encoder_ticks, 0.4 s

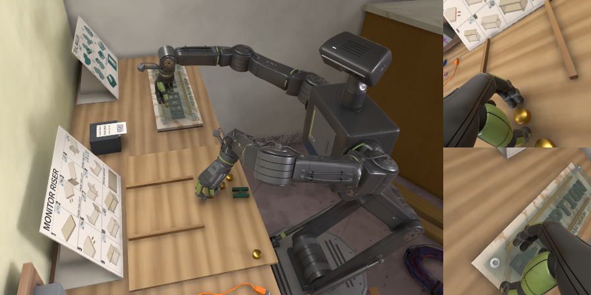R joints 100 50 -94 55 77 -92 80, 584 -481 114, -5 35 -94, 23 -91 -35, 60, tips 15 9 124, 23 84 125, 6 84 125, -10 40 66, -21 39 60. L joints 108 5 -116 102 71 -78 121, 473 -21 29, -4 -2 -100, -93 -36 4, 39, tips 15 -20 124, 24 -73 125, 6 -74 125, -10 -40 66, -21 -39 60. Torso joints 329. Base. Camera 626 847 984, -16 -74 -65, -98 20 1
3190,2622,975,2674,2921,1005,2960,60,15,9,124,23,84,125,6,84,125,-10,40,66,-21,39,60,3281,2109,726,3208,2858,1157,3430,39,15,-20,124,24,-73,125,6,-74,125,-10,-40,66,-21,-39,60,329,0,0,2048

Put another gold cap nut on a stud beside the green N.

3191,2622,975,2674,2921,1005,2960,60,15,10,124,23,84,125,6,83,125,-10,40,66,-21,39,60,3277,2108,723,3207,2853,1158,3433,36,15,-22,124,24,-71,125,6,-72,125,-10,-40,66,-21,-39,60,329,0,0,2048
